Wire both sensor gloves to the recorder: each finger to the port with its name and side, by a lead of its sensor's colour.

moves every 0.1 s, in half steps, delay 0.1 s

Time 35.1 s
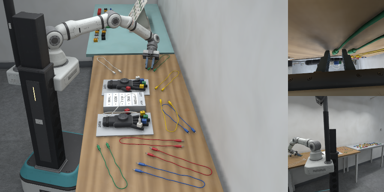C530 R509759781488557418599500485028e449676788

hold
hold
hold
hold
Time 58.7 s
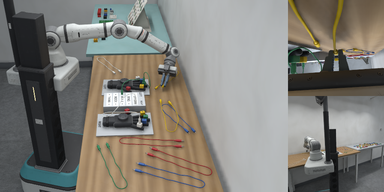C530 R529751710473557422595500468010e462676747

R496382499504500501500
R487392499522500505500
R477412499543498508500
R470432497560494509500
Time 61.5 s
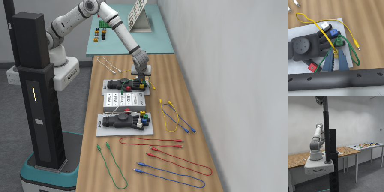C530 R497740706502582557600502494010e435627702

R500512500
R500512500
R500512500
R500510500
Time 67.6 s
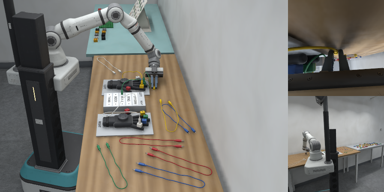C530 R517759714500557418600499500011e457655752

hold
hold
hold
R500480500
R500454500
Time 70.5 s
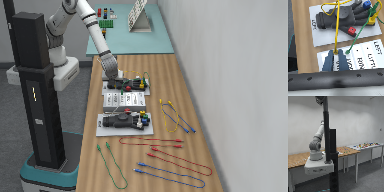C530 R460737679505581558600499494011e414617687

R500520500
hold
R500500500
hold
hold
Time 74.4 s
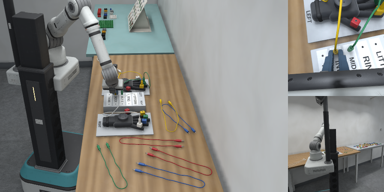C530 R460748678505582558600498494010e419624682

hold
hold
hold
hold
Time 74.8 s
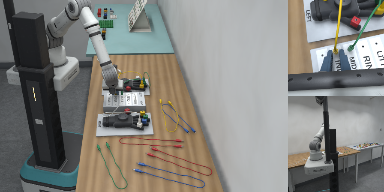C530 R460749678505582558600499494020e419625682

hold
R498498500
R497484488
R498462474
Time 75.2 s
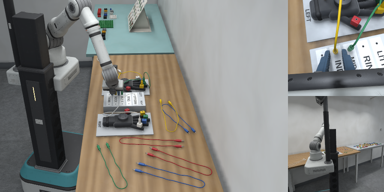C530 R460749678505582557600499494027e419625682

R498438457
R496420448
R493402444493504504500
R489394455485506508500
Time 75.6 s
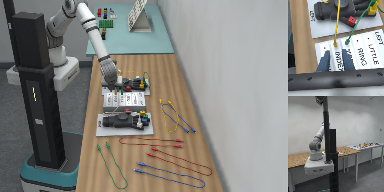C530 R459737670505582557600499494027e414620682

R483406506479504517500
R477428559475498526500
R474460599473492535500
R471486614472490539500
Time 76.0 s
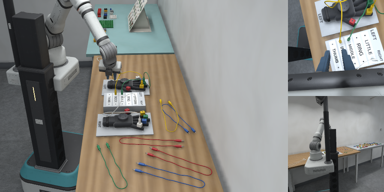C530 R456718670496590544599509491027e406607695

R471500614468488540500
R473502611464484537500
R476502606455482529500
R479502602452478522500
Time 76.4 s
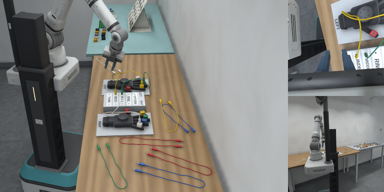C530 R450716694466592520593535494027e407601714

R482500599449474512500
R484500596449472504500
R487498593450470495500
R489498593452466489500
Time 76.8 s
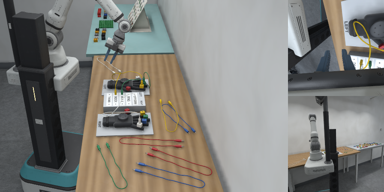C530 R447716715457588478590543496027e407598733

R494498596458462479500
R494498598463460472500
R497498599469460466500
R499500603477458462500
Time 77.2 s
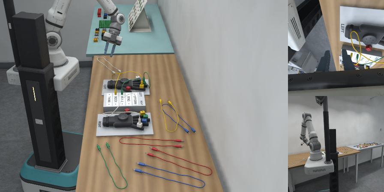C530 R446715736481578440595531510027e402597751

R498506607483458463500
R497516610487460464500
R498542605491462469500
R499568593490466476500
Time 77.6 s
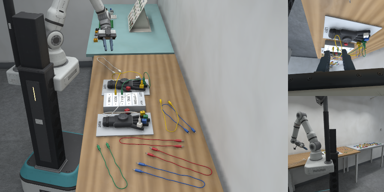C530 R446717759522567430593507536027e396598766

R499594566489476486500
R499608539490486492500
R499604515495494497500
R499588504
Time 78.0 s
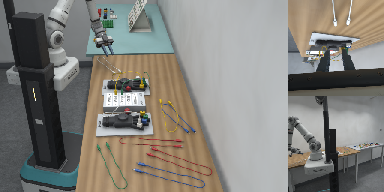C530 R446735774544557431585500553027e402613790

R500562498500500500500
R500542500
R500522500
hold
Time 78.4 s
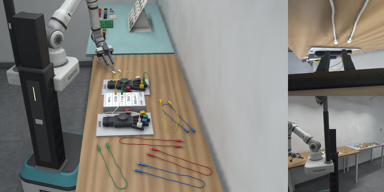C530 R446750775545556431584500554027e408625800

hold
hold
R509508486
R518518471
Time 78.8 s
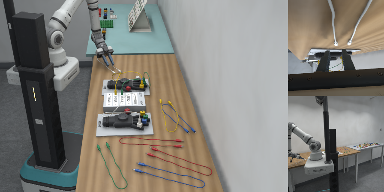C530 R446751775545557431584500554027e409626800

R524526463
R524526463500502500500
R518526471
R512522483
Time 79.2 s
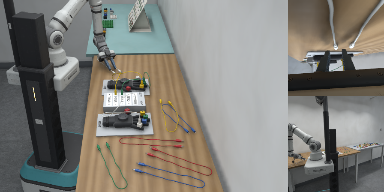C530 R450755768544557430584500554027e416630799

R506516492
R501508498500500500472
hold
hold
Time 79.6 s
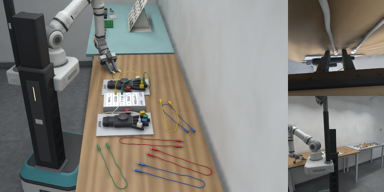C530 R452759765544557430585500553024e419633799

R500500500
hold
hold
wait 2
R500480500
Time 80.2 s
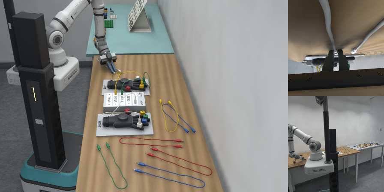C530 R452759765544557430585500553010e419633799

R500454500
R500426498
R501408498502500500500
R507400494506506492500
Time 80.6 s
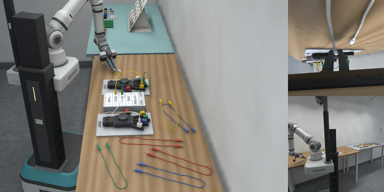C530 R452750765544557430584500553010e415625794

R510402491512516483500
R516418488524530472500
R518438488532542462500
R521452485533550457500
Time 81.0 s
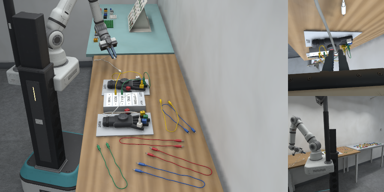C530 R454730764543559432589484542010e406608780

R523460484533552455500
R523466482533552455500
R522470478531552456500
R524474480529554458500
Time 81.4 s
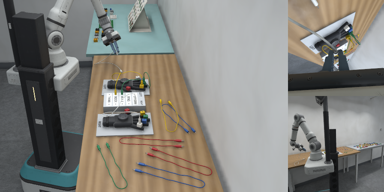C530 R458721760537563432586449500010e403603771

R526478480529554458500
R528480479527554459500
R528482479525556457500
R527484477525558457500
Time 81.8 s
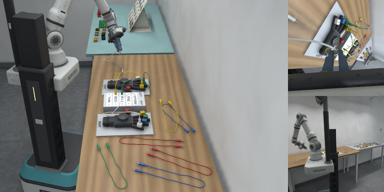C530 R464716755530567432557430457010e403600764

R527486477523558460500
R527488477523558460500
R527490477521558458500
R530490479521558458500
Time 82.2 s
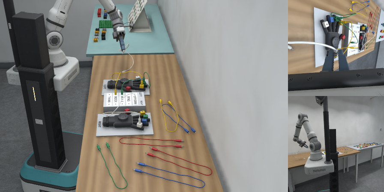C530 R470713750522571433509430429010e405600760

R529490477521558458500
R531490476519560460500
R531490476518560461500
R533494476516562461500
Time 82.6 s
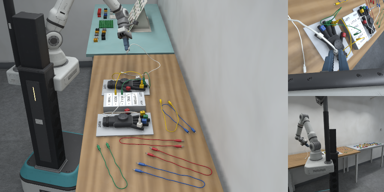C530 R476711745516575435457446428010e408600756

R533498474515562459500
R535506473516562461500
R537512473514562464500
R537524473510564465500
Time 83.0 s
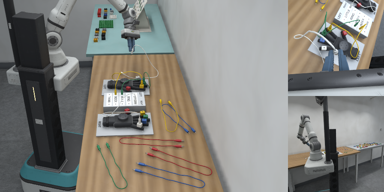C530 R483711739509578438416472453010e412602753

R533540474509564467500
R527566477507556476500
R521586483504544483500
R512592491502524489500
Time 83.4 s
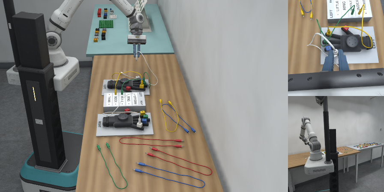C530 R490720733499581442400496495010e423609751

R503584497501508496500
R498564500500502500500
R500544500
R500520500
